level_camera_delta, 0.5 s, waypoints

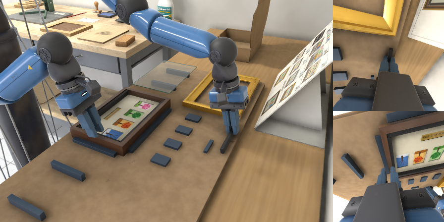R -193 435 581, 27 96 -7, 47 -6 88, 14. L 182 480 640, 20 97 -16, 86 -25 -45, 8. Base. Camera 515, -1 55 84, 100 2 0

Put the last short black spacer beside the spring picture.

R500420500 L500419500500500500498 B500500500
